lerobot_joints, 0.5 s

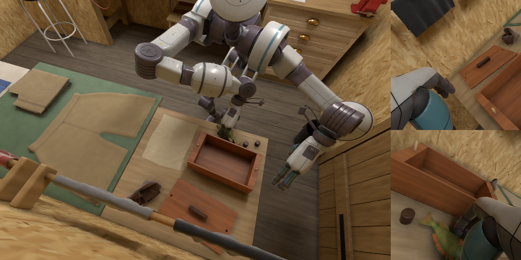R joints 134 -1 -100 124 -119 99 -54, 478 230 826, 0 0 -100, 100 -1 0, 46, tips 21 21 153, 30 88 155, 5 86 154. L joints 48 73 23 120 75 -95 22, 594 518 1016, 0 0 -100, -100 0 0, 119, tips 21 13 152, 30 -130 154, 6 -130 154. Torso joints 275. Camera 974 356 1690, -40 -27 -88, -59 81 2
{"right_j1.pos": 134.3, "right_j2.pos": -1.0, "right_j3.pos": -99.5, "right_j4.pos": 123.9, "right_j5.pos": -118.7, "right_j6.pos": 99.4, "right_j7.pos": -54.2, "right_grip.pos": 39, "right_thumb_x.pos": 21.5, "right_thumb_y.pos": 20.8, "right_thumb_z.pos": 153.0, "right_index_x.pos": 29.5, "right_index_y.pos": 87.8, "right_index_z.pos": 154.5, "right_middle_x.pos": 5.4, "right_middle_y.pos": 86.5, "right_middle_z.pos": 154.2, "left_j1.pos": 47.9, "left_j2.pos": 72.7, "left_j3.pos": 23.1, "left_j4.pos": 119.9, "left_j5.pos": 74.7, "left_j6.pos": -94.8, "left_j7.pos": 22.1, "left_grip.pos": 100, "left_thumb_x.pos": 21.4, "left_thumb_y.pos": 13.5, "left_thumb_z.pos": 151.9, "left_index_x.pos": 29.9, "left_index_y.pos": -129.6, "left_index_z.pos": 153.6, "left_middle_x.pos": 5.8, "left_middle_y.pos": -130.1, "left_middle_z.pos": 154.5, "t1.pos": 275.0}

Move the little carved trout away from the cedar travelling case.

{"right_j1.pos": 136.3, "right_j2.pos": 0.4, "right_j3.pos": -96.7, "right_j4.pos": 124.8, "right_j5.pos": -116.2, "right_j6.pos": 99.8, "right_j7.pos": -56.4, "right_grip.pos": 26, "right_thumb_x.pos": 22.7, "right_thumb_y.pos": 39.6, "right_thumb_z.pos": 150.0, "right_index_x.pos": 29.4, "right_index_y.pos": 75.2, "right_index_z.pos": 151.9, "right_middle_x.pos": 5.7, "right_middle_y.pos": 80.6, "right_middle_z.pos": 152.4, "left_j1.pos": 47.9, "left_j2.pos": 72.6, "left_j3.pos": 23.1, "left_j4.pos": 119.9, "left_j5.pos": 74.7, "left_j6.pos": -94.8, "left_j7.pos": 22.0, "left_grip.pos": 100, "left_thumb_x.pos": 21.4, "left_thumb_y.pos": 13.5, "left_thumb_z.pos": 151.9, "left_index_x.pos": 29.9, "left_index_y.pos": -129.6, "left_index_z.pos": 153.6, "left_middle_x.pos": 5.8, "left_middle_y.pos": -130.1, "left_middle_z.pos": 154.5, "t1.pos": 275.1}
